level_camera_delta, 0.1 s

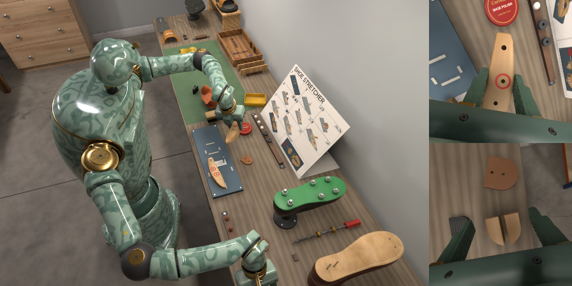R 92 945 209, 14 92 -38, -94 0 -33, 80. L 50 865 844, 24 96 14, 93 -18 -33, 36. Base. Camera 1015, -3 75 66, 100 4 0

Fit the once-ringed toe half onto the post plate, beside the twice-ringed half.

R500500501500500499500 L484515442508472510464 B500500500
